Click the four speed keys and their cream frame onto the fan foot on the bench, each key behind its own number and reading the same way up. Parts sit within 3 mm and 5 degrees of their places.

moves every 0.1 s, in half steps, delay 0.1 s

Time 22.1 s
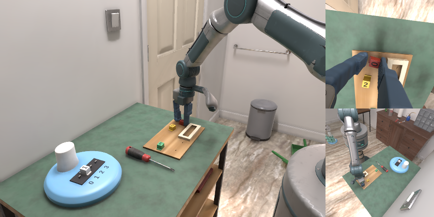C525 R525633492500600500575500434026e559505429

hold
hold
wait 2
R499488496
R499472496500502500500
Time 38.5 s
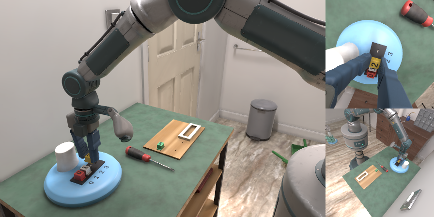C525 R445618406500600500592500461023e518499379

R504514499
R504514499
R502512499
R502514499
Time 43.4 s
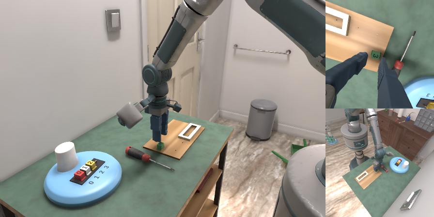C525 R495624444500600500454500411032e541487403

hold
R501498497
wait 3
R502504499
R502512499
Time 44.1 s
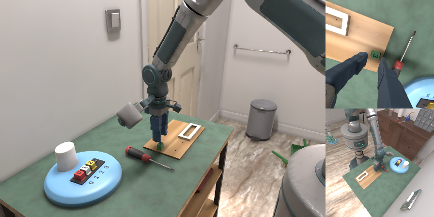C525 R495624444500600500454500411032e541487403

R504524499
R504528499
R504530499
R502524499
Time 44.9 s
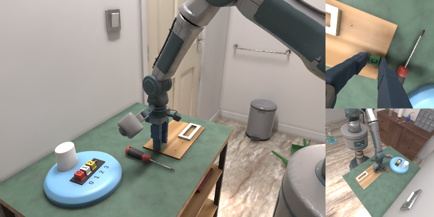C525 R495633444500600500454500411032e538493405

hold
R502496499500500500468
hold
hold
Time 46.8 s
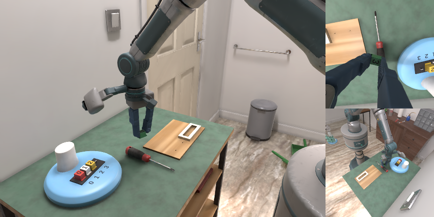C525 R475612433501600500413501450023e536485394

R384504431503596501500
R389508434501592504500
R406516445501580504500
R427520456501562504500
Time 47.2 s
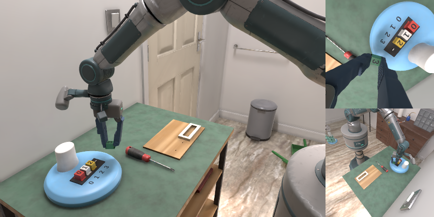C525 R451614419501600500401501515023e524495386

R456518473501540502500
R478510487501520502500
hold
hold
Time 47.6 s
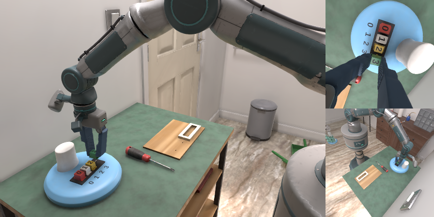C525 R442617414501600500408501539023e518504383

hold
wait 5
R503496501500502500500
hold
hold
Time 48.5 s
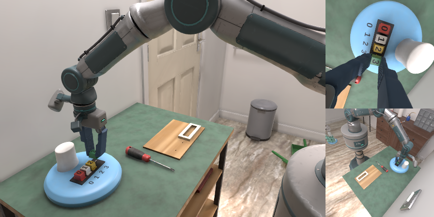C525 R442617414500600500408500540023e517504382

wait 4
R504504501
R506512500
R506516500
R504514501
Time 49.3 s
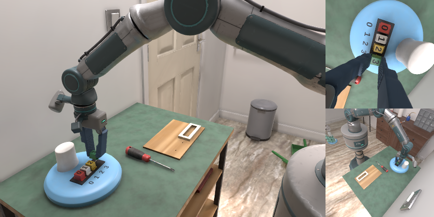C525 R442619414501600500408501540023e517505383

R502514499
R502514499
R502514499
R504512499
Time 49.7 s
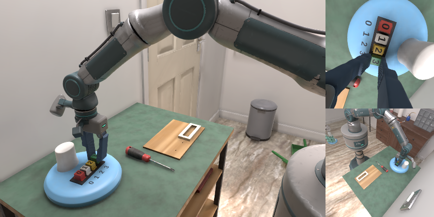C525 R442622414501600500408501540023e516507383

R504512499
R504514499
hold
R504514501
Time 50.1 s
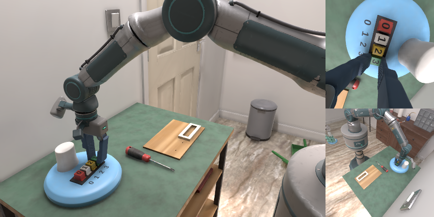C525 R442624414500600500408500540023e516508383

hold
R504514501500500500500
hold
hold
R504502499
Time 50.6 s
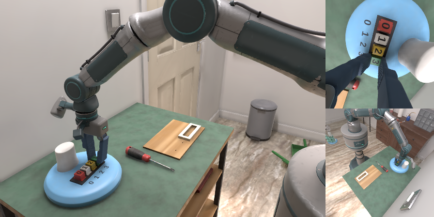C525 R442624414500600500408500540023e516508383

R504494499
R504492499
hold
hold
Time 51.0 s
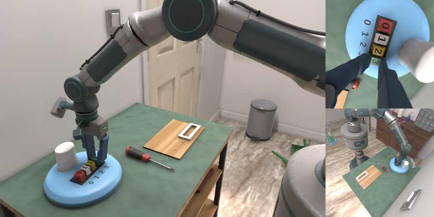C525 R442624414500600500408500540023e516507383

R504492501500500500510
R504492501499500498509
hold
hold
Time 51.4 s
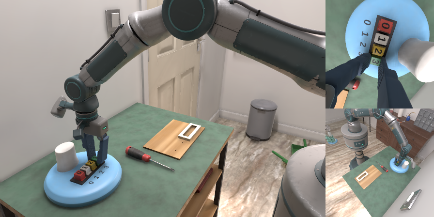C525 R442623414500600500408500540030e516507383

R504496499
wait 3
R502488499
R501476502
R504452505
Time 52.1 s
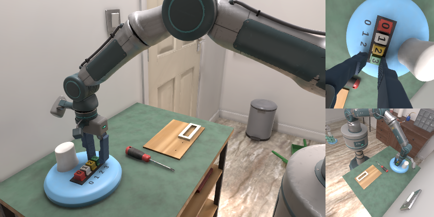C525 R442623414501600500408501540032e516507383

R514438510501500502500
R534444524
R555462542501502502529
R580482563501504502500
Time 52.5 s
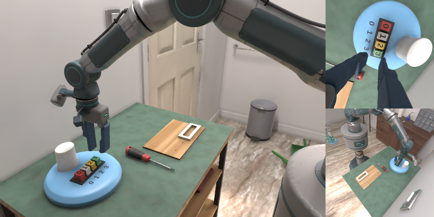C525 R445613417500600500408499540032e520499383

R597492575501504502500
R608496582501504504500
R609498584501504504500
R611502583501504504500
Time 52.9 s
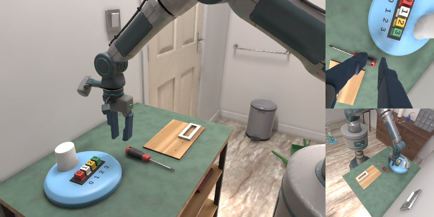C525 R463611431497600501409497542032e530489391

R611508585503504501500
R611512585503504501500
R610516586503504501500
R610516586503504503500
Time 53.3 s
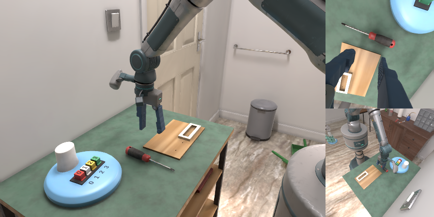C525 R485613449495600502411494545061e542484401

R611516583503504503500
R610518582503506503500
R603520580
R588520568501504502500
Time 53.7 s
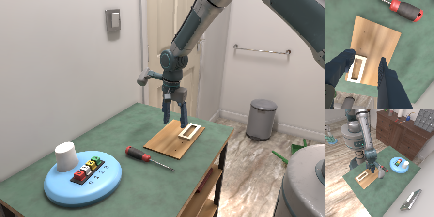C525 R507617466492600504412491547061e553484412

R568516552
R543514531503502501500
R523510515
R508506504
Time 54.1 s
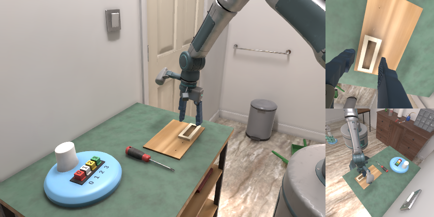C525 R522621478491599504413490549061e561487419

hold
hold
hold
hold
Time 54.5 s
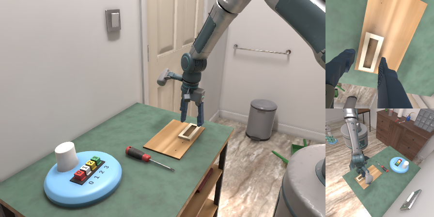C525 R523622479491599505414489549061e561488420

hold
R498498494
hold
hold
hold
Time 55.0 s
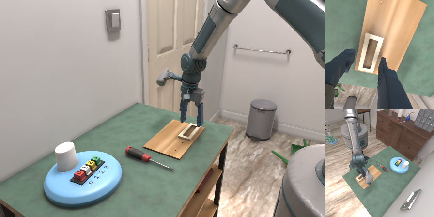C525 R522622478491599505414489549061e561487420

R499506498
R499516498
R502528499500502500500
R502534499
R502536499
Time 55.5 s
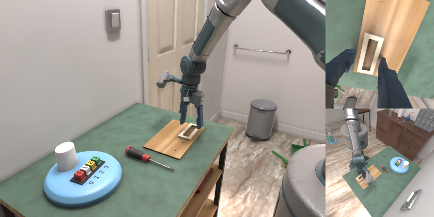C525 R522625479491599505414490549061e560490421

R501532497
R501522497
R501510497
R501502497
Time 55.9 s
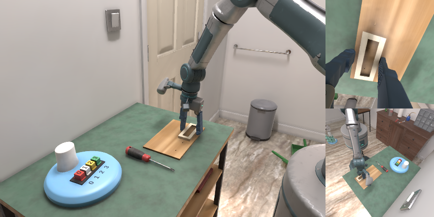C525 R523632479491599505414490550061e559494423

hold
hold
R499498498500500500460
R499498498500500500460
R499498498500500500460
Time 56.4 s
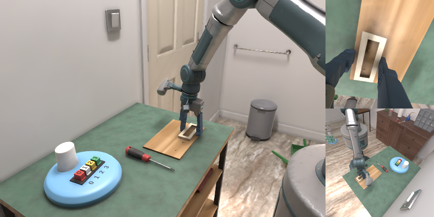C525 R523633479491599505414490550061e559495424

hold
R501496497500500500490
R501496497500500500490
R501496497500500500490
hold
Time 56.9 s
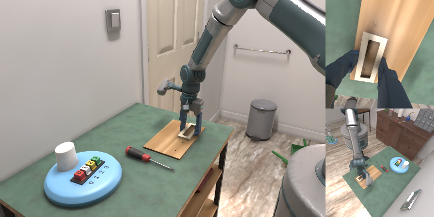C525 R523633479491599505414490550052e559495424

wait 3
R499486498
R499472498
R496438495
R489414487
R471406472500498500500
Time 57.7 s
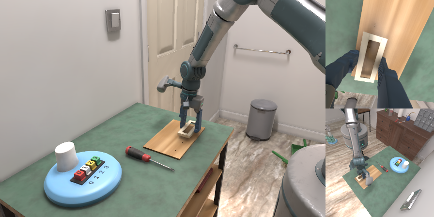C525 R522628478491599505414490550052e560491422

R450424456
R426456437499496498500
R408480422
R399496413500496500500
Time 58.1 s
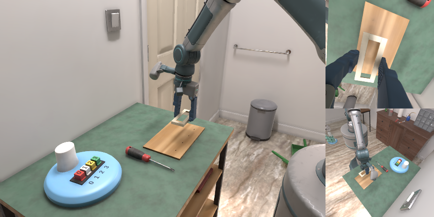C525 R513612471491599505413490549052e558481412

R398496411501496502500
R398498411501494502500
R399496413
R399498413498496501500
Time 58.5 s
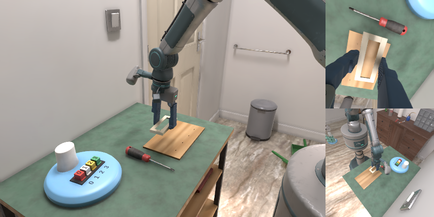C525 R492612453491599505412490546052e546481402

R399498413498496501500
R396498412
R398498411501496502500
R399496413501494502500
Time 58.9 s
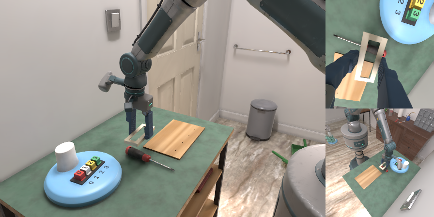C525 R471612435492600505411491544052e535485393

R401498414
R400502417499496503500
R405508419499496503500
R420516431499496503500
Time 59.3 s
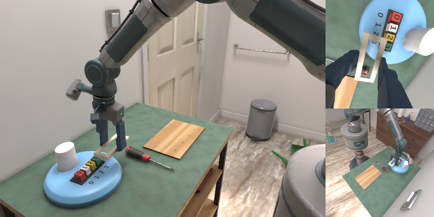C525 R449613418492600505409490541052e525491383

R438520446
R463518467499498503500
R483510483
hold
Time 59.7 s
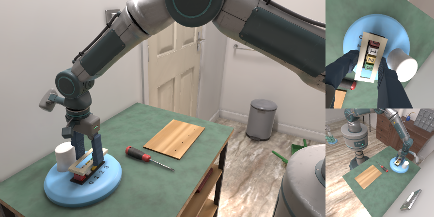C525 R435617406491600504409490540052e517500377

hold
hold
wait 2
R505496502
hold
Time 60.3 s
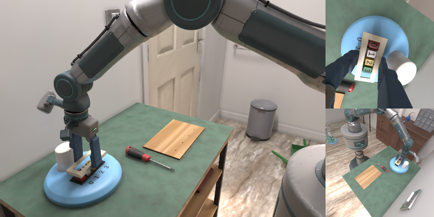C525 R435617405491599504409490539052e517501377

hold
hold
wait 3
R499504498
R499510496499500498500
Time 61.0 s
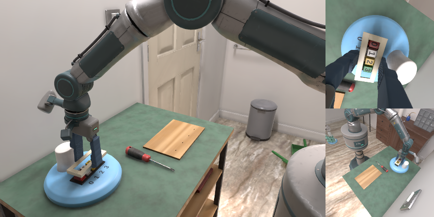C525 R435617406491599504409490539052e517501377

R499516498
R502514499
R503514501
R502510499
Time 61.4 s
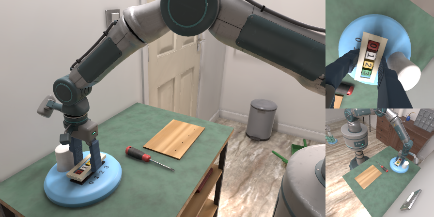C525 R434621405492600503408491539052e515504377

R504512499
R504512499
R504514501
R503514501
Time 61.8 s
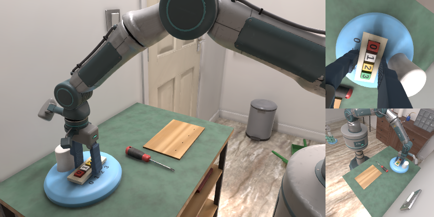C525 R435624405492600503409491539052e515506377

R502514499
R504520499
hold
R504520499
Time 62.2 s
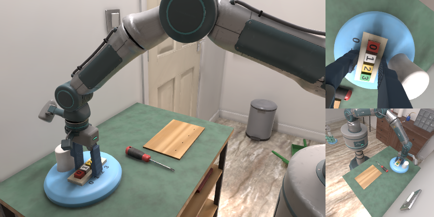C525 R434625405492600503408491539052e514507378

hold
hold
R504506499
R504496499
R504492499
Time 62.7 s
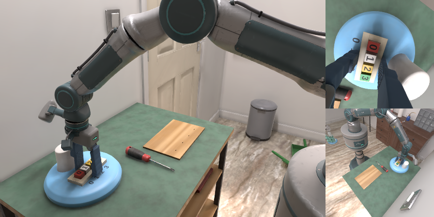C525 R434625405491600503408491539052e514508378

hold
hold
R502492499500500500510
R502492499500500500506
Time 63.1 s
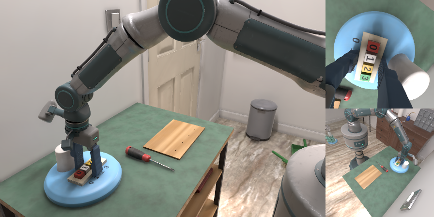C525 R434625405491600503408491539052e514506377

hold
hold
R504498501
hold
hold
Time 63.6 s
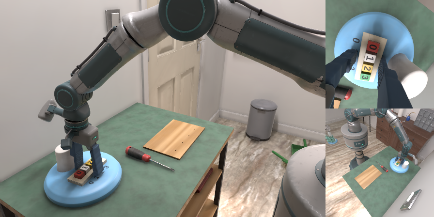C525 R434624405491600503408491539058e514506377

R503488501
R501472502
R500436500
R506404498500500500532
R511382496499500496500
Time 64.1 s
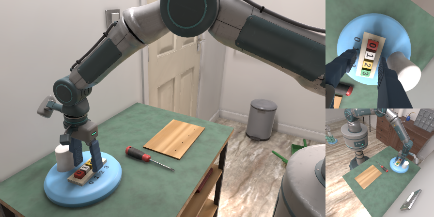C525 R434619406491600503408491539058e516503377

R519384493498500494500
R523410492497500492500
R528444488497500491500
R528476488496500489500
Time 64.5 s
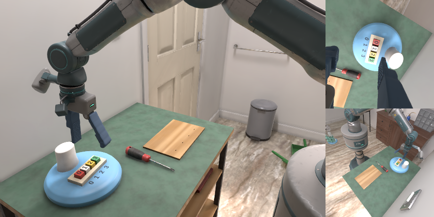C525 R437597404494600503408493539090e522491375

R523490492497500491500
R515496495
R509496497
hold
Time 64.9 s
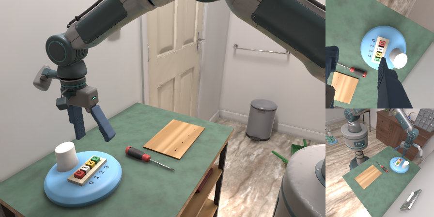C525 R441595403500600500408500539090e523489374

hold
hold
R504498501
hold
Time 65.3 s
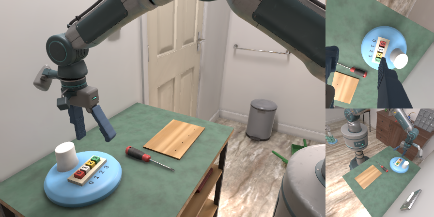C525 R441594402500600500408500539090e523489374

hold
hold
hold
hold
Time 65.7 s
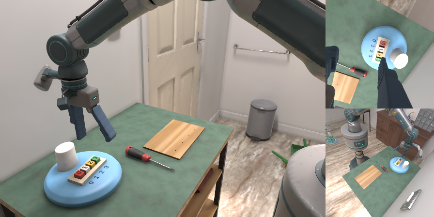C525 R441595402500600500408500539090e523489374

done
